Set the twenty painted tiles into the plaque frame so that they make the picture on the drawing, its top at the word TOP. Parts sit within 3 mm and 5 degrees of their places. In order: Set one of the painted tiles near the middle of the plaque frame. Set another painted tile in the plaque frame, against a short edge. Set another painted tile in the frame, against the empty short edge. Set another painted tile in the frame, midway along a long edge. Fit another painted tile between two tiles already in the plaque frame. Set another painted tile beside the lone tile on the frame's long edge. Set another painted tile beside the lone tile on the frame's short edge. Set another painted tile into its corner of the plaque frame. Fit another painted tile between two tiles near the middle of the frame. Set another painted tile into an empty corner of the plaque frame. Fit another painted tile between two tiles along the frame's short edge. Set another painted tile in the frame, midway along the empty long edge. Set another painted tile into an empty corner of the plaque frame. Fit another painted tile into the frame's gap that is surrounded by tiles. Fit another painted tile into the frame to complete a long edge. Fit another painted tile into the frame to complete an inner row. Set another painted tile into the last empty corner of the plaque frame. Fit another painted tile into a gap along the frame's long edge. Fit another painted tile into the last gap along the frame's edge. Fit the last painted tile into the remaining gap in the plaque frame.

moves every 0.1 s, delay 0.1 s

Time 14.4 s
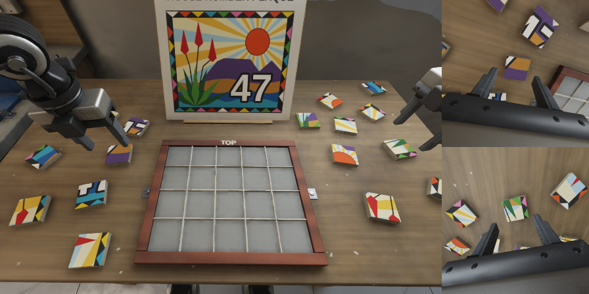C553 R602584320500600500519500402066e626522252 L437587314506600508599493509066e378515266 E499553

hold
hold
hold
L501506500497498502500
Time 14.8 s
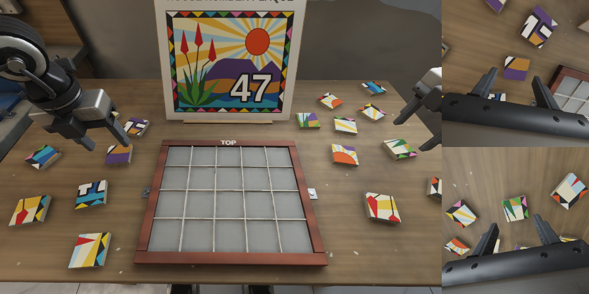C553 R602584320500600500519500402066e626522252 L437587314507599508599492509066e378515266 E499553

L502511501495497504500
L503513501495497505500
L503513501495498505500
L501513500
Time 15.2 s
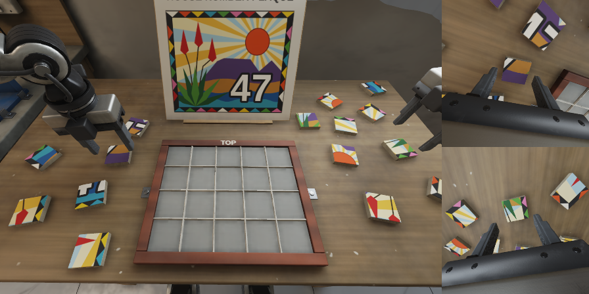C553 R602584320500600500519500402066e626522252 L438592314500600501599500513066e383515273 E499553

L500513500
L500509501500499500500
L500504502500499500480
L500501500
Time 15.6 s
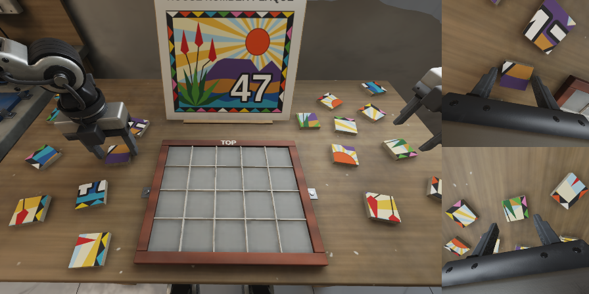C553 R602584320500600500519500402066e626522252 L438596315499600500599501514061e384517275 E499553

hold
L500500499
hold
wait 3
L500495500500501499500
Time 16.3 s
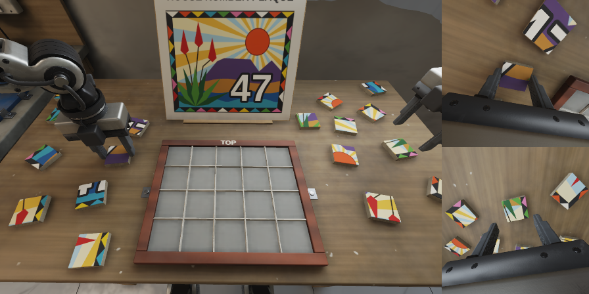C553 R602584320500600500519500402066e626522252 L438596315499600500599501514051e384517275 E499553

L501489500
L503482499500496500500
L504478498500491500500
L507481497500486500500e502489499
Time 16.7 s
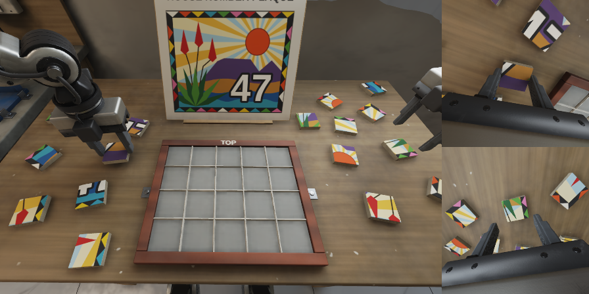C553 R602584320500600500519500402066e626522252 L439590314500600500598500518051e383514273 E499553

L510485496500483500500e504489502
L513490494500482500500e505492504
L514494493500482500500e507494506
L514498494500481500500
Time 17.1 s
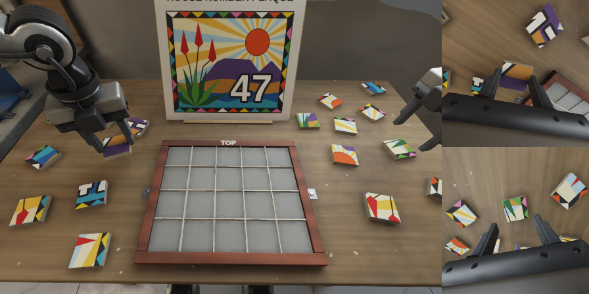C553 R602584320500600500519500402066e626522252 L444585312500600500591500542051e385511275 E499553

L514499494500481500500
L514500493500482499500
L514500493500482499500
L514500493499482500500
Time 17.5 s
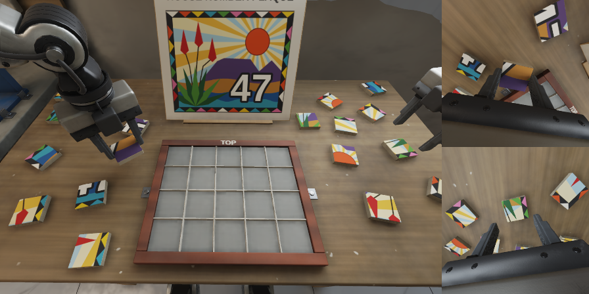C553 R602584320500600500519500402066e626522252 L450584309501600500575499566051e388509278 E499553

L515500493499481500500
L515500493500481500500e511493508
L514500493500482500500
L514499493500482500500
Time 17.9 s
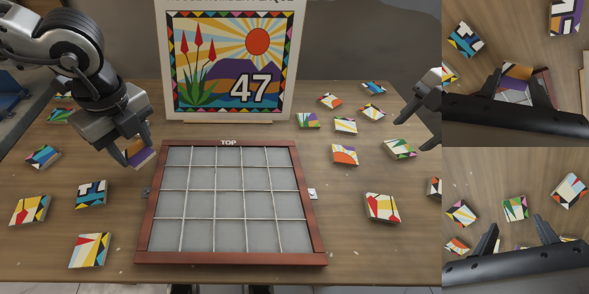C553 R602584320500600500519500402066e626522252 L456584306500600500554500584051e393507282 E499553

L514500493500481500500
L514500493500481500500
L515500493500481500500
L515500493500482500500
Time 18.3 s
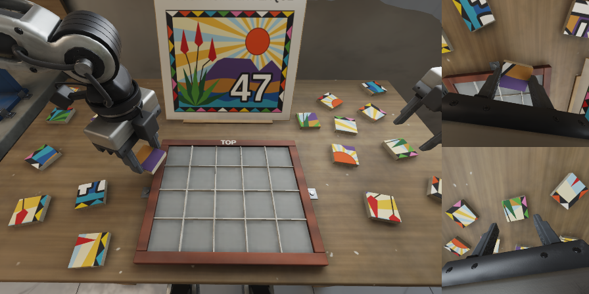C553 R602584320500600500519500402066e626522252 L463584303500600500528500596051e398505285 E499553

L514500493500482500500
L514499493500481500500e513493507
L514499493500481500500e514492507
L514500494500482500500e514494507
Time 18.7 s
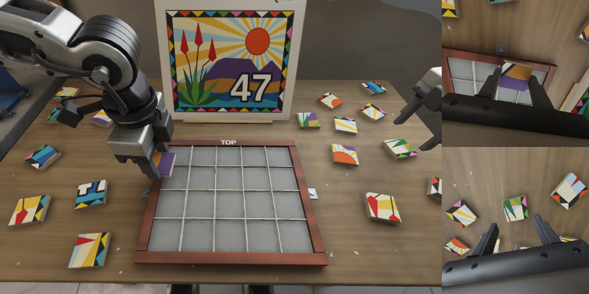C553 R602584320500600500519500402066e626522252 L469584300500600500500500600051e404503289 E499553

L514500494500482499500e514495506
L514500493500481499500
L514500493500481500500
L515500493500481500500
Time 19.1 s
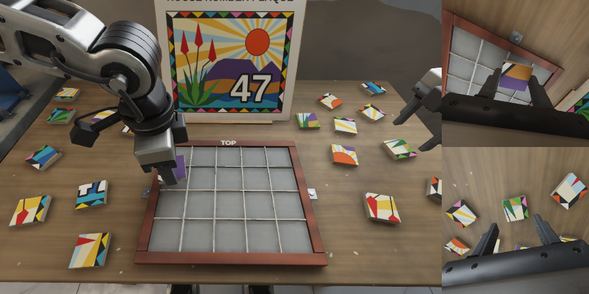C553 R602584320500600500519500402066e626522252 L475584297500600500472500596051e410501292 E499553

L515499494500481500500
L514499494500482500500
L514500493500482500500
L514500493500481500500
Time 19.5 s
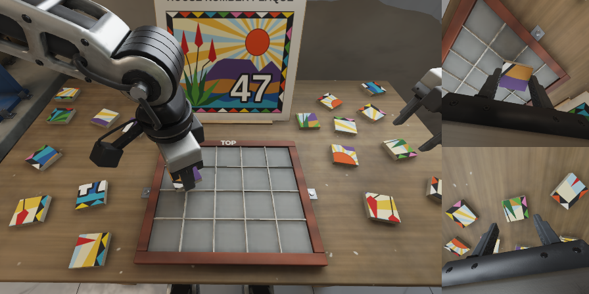C553 R602584320500600500519500402066e626522252 L482584294500600500446500584051e417499294 E499553

L514499493500481500500
L514500493500482500500e518493502
L514500493500482500500
L514500493500481500500
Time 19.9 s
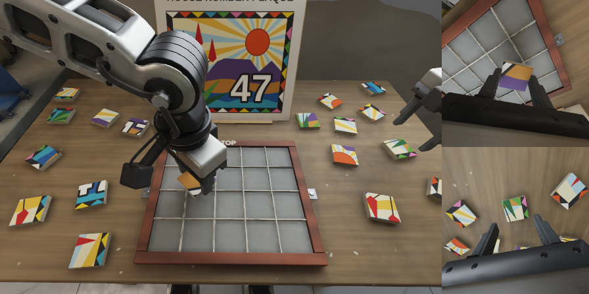C553 R602584320500600500519500402066e626522252 L488584291500600500424500566051e425496295 E499553

L515499493500481499500
L515499494500482500500
L514500494500482500500
L514503493500481500500
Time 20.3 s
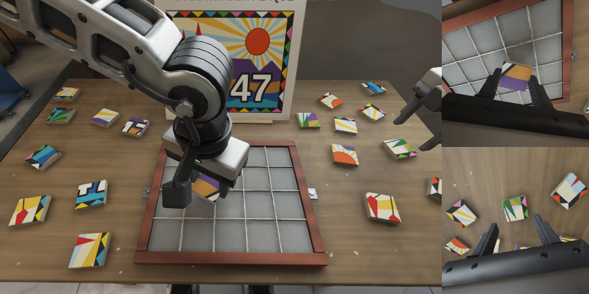C553 R602584320500600500519500402066e626522252 L494584288500600500409500542051e432494296 E499553

L514505493499481500500
L513507494499482500500
L511508494500482500500
L508506496501485499500
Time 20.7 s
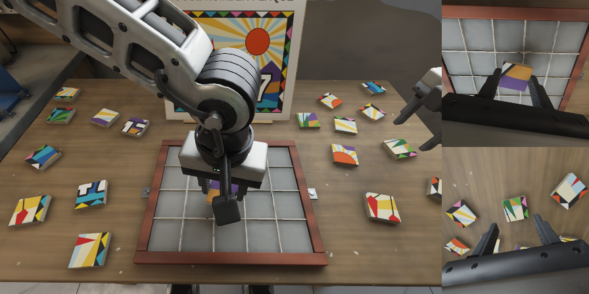C553 R602584320500600500519500402066e626522252 L500586285500600499401500514051e440494297 E499553

L505504498500489499500
L503503498500494500500
L501501499
hold
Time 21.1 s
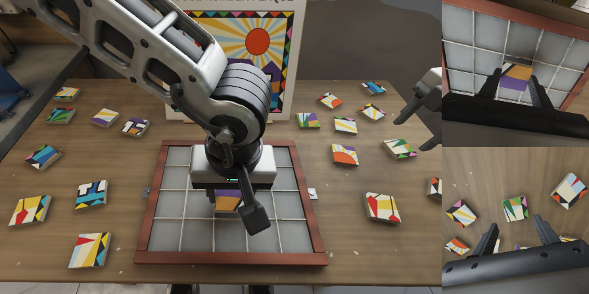C553 R602584320500600500519500402066e626522252 L502588284500600500400500500051e443494297 E499553

hold
R503508500
R505516499500501500500 L500501500
R506520499e501508499 L500504499e503499500
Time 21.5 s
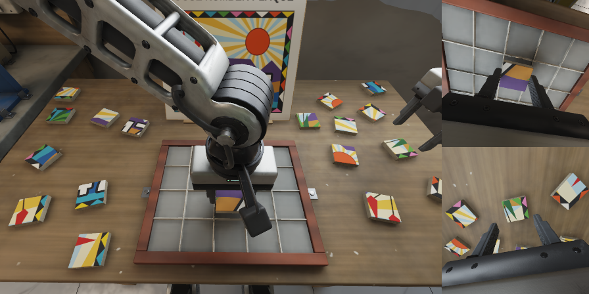C553 R603586320500600500519500402066e626523252 L502588284500600500400500500051e443494297 E499553

R506518499500501500500e501508500 L499507498499500501500e505500500
R504516499 L499508499e504503501
R501513500 L500508500
R500509500 L500506500
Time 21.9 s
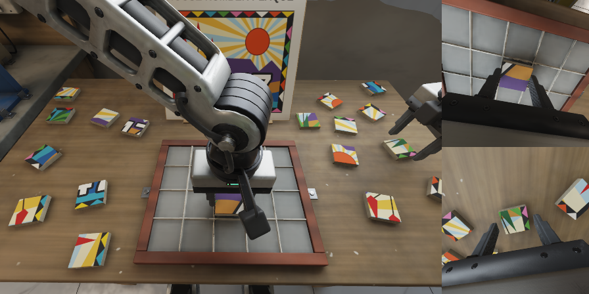C553 R605594319500600500518500402066e626525252 L502591284500600499400500500051e444495297 E499553

R501505500500500500480 L500504500500500500515
R500502500 L500502500
R499500500 L500501500
hold
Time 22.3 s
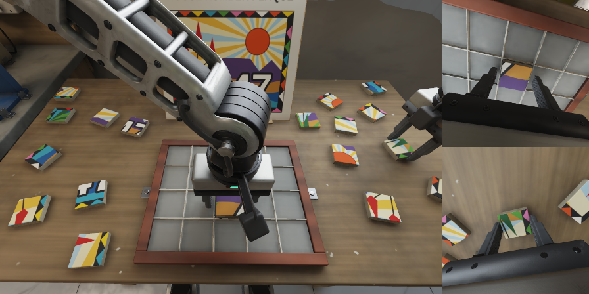C553 R605596319500600500518500402051e626525252 L502593284500600499400500500066e445496298 E499553

hold
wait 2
R499495500 L500494500501499499500
R498489500 L499489500501500499500
R492482498500504500500 L493486501500504500500
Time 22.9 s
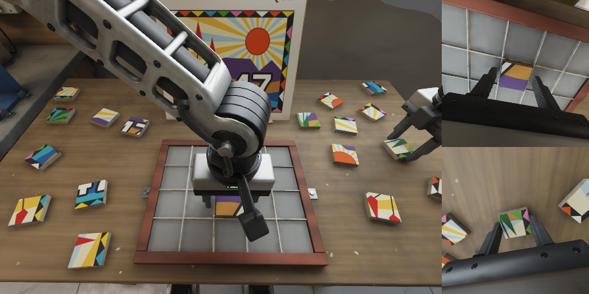C553 R604594319500600500518500402051e626525252 L502591284500600500400500500066e444494297 E499553

R485478496500508499500 L485485504500509500500
R475479494500513499500 L475487507500514500500
R466485491500516500500 L466490509500517500500
R459490489500517500500 L459494509500518500500
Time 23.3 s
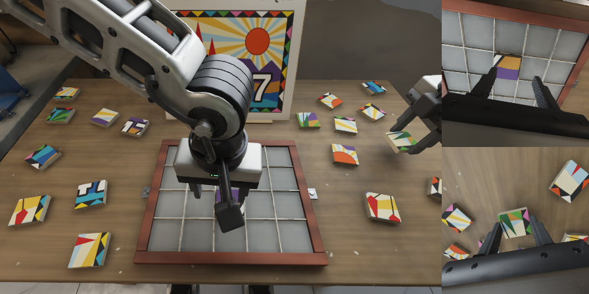C553 R596586317501600500503500400051e626523252 L494585286500600500401500516066e430493295 E499553

R454494488500518500500 L454496509500519500500
R451497487500518501500e493489518 L452499508500519501500
R451500487500518501500 L451500507500519501500
R452500487500518500500 L451500505500519500500e449508471
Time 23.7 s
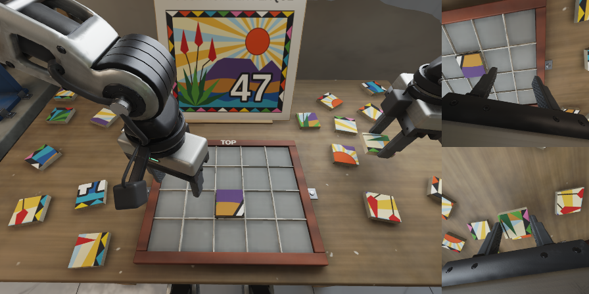C553 R576584312501600501477501403051e623520260 L474584290500600500410500543066e407496287 E499553

R451500486499518500500 L450500503500519500500e450510465
R451500487500518501500 L451500501500519501500e449520463
R452500488500518501500 L451500499500519501500e448535458
R452500487500518501500 L451500497500519501500e452540452
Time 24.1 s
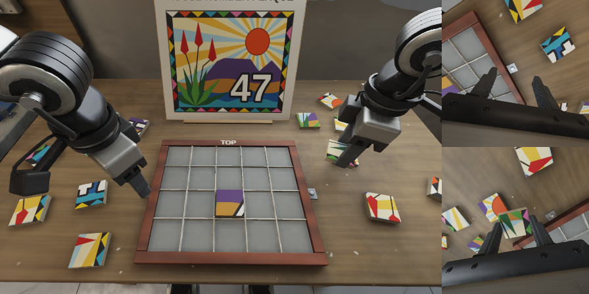C553 R554584306501600500452501412051e615514274 L452584291501600500426501567066e384505270 E499553

R451500487500518500500 L450500495500519501500e459543446
R451500487500517500500 L451500494501518501500
R452500487500518500500 L451501492500518501500
R452500487500518501500e456490530 L451500490500519501500
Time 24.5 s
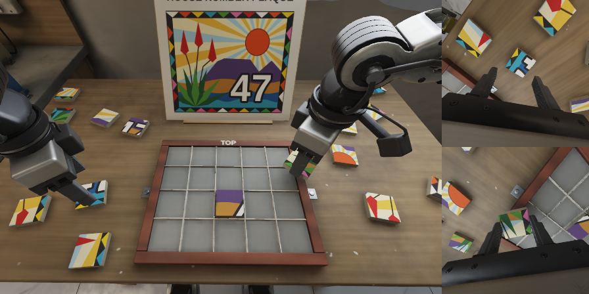C553 R533584300501600500431501428051e599510290 L431584288501600501447500585066e370523245 E499553

R451500488500518501500 L451500488500519501500
R452499487500518500500 L451500487500519501500
R452499487500518500500 L452500485500519501500
R452500487500518500500 L453502483500519501500
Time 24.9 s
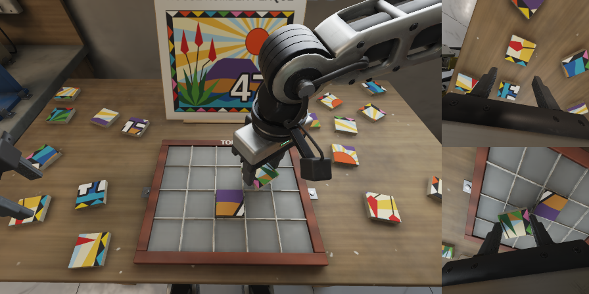C553 R512584294501600500414501449051e577506300 L409584282501600500474500596066e369538220 E499553

R452501487500518501500 L454505482500519501500
R452503487500517501500e448497507 L458507483500519501500e512508465
R452504488500517500500 L464508484500518501500e511502472
R457506489500518500500 L473507488500515501500
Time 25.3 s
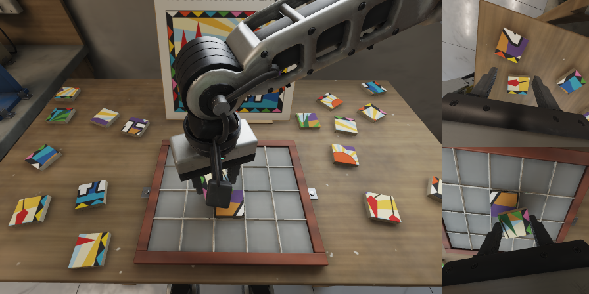C553 R490585289501600500403501474051e553505304 L391587274501600500502499600066e375544203 E499553

R463508490500517501500 L482505492500511501500
R472507493501514501500 L491503495499506501500
R481505495500511500500 L497501498
R491503497500506500500 L499500500500500500500
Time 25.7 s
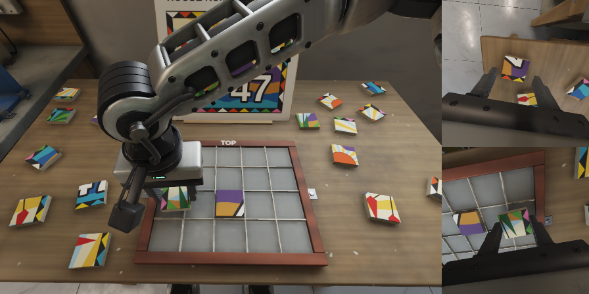C553 R476588285500600500400500497051e539507303 L384589271500600500516500599066e376544200 E499553

hold
R500499501
R500499501
R500500500 L500501500
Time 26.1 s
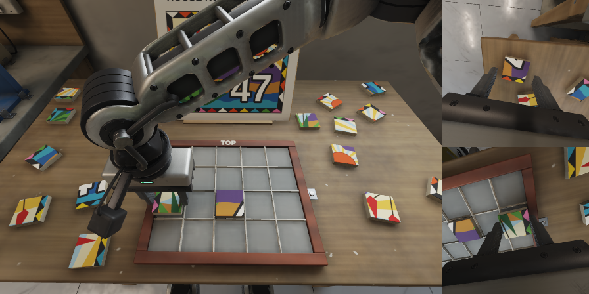C553 R474588284500600500400500501051e538507303 L384589271500600500516500599066e376544200 E499553

R500503500 L501507500
R500506500 L502514500
R499508500500500501500 L501516500
R499508500 L500513500
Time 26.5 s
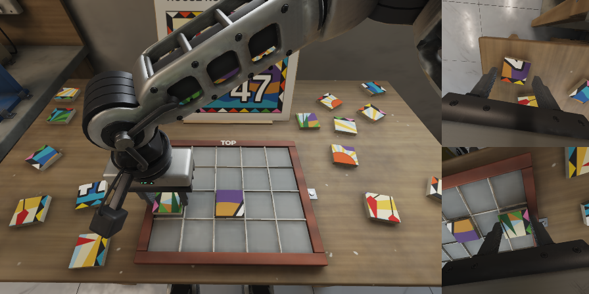C553 R474590284500600500400500500051e538509303 L385593271500600500516500599066e377543200 E499553

R499506500 L500508500
R499505501500500500515 L499504500500500501480
L499502501
L501501501
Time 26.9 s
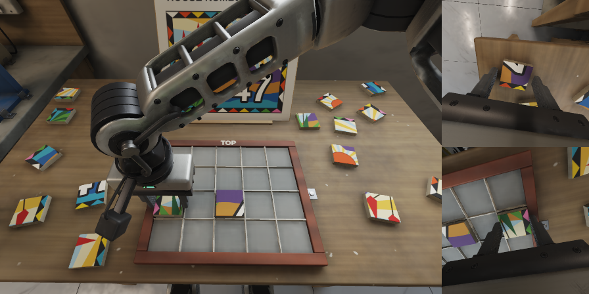C553 R474593285500600500400500500065e537510303 L384596271499600500516500599052e376543200 E499553

hold
L501501500500500500495
hold
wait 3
R501495499 L501496499500500499500
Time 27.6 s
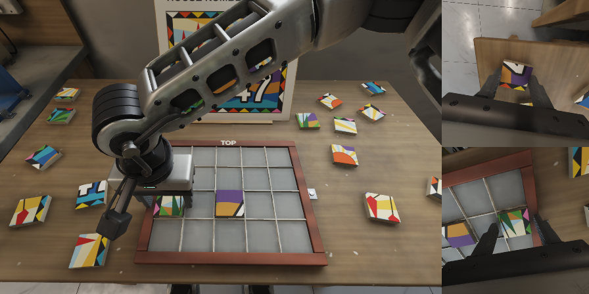C553 R474593285500600500400500500066e537510303 L385596271499600500516500599051e376543200 E499553

R502489499501499499500 L502490500e500503500
R508485503501496499500 L506483504e497502506
R514485507500493500500 L513478509e493497513
R524487513499489500500 L523479515500499500500e490493523
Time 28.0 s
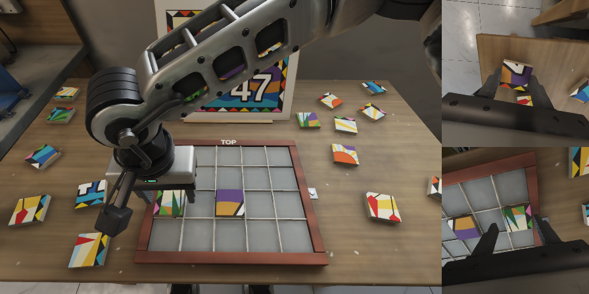C553 R477587286500600501400500495066e542506303 L388589273500600500516500599051e375543203 E499553

R532490517500485500500 L532484520e487489532
R540494521500484500500 L539490524500499500500e486485542
R545496523500484500500 L544494525500498499500
R547498524500484500500 L547497524
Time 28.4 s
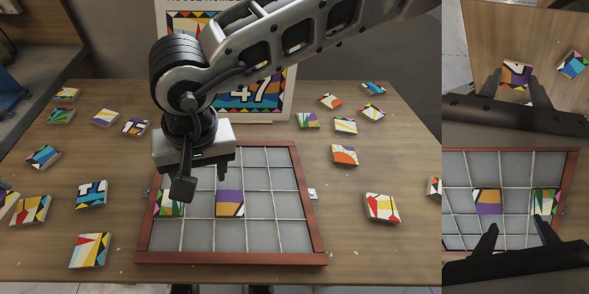C553 R494584295500600501404500472066e561506304 L404584283500600500513500599051e369536220 E499553

R547500524500484499500 L548499522500499499500
R547500524500485499500 L549500520500498500500
R547500524500485500500 L550500519
R547500524500484500500 L551500517501499499500
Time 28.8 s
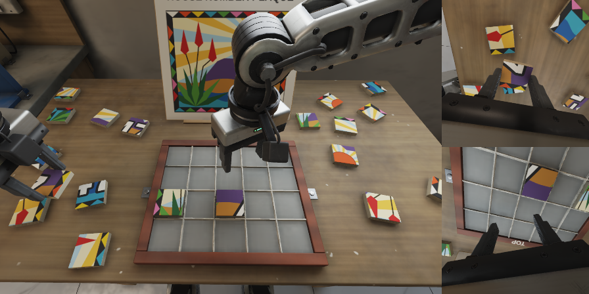C553 R514584305500600501413500450066e583508298 L425584292499600500511500599051e370524246 E499553

R546500524500484500500 L552499515500499499500e522476559
R546500525500484499500e535504479 L552499513500498499500e529477557
R547500525500484499500e531504479 L553499511e534482553
R547499524500484500500e528506479 L553500508501499499500e538486549
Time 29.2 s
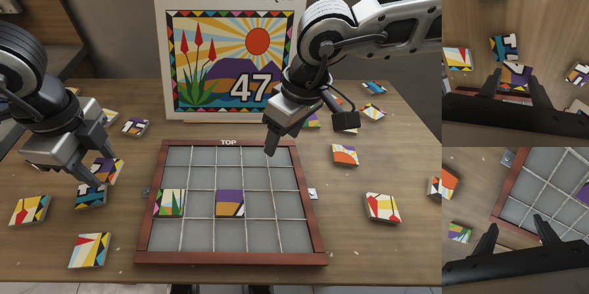C553 R535583316500600500428500431066e600511289 L448583298500600500509500600051e382514272 E499553

R547500524500484500500 L553500506500498499500e541489545
R547500524500484500500 L553499503500498499500e544491540
R546501524500484499500 L554499501e547493536
R546502524500484499500 L554500498500499499500e548494531
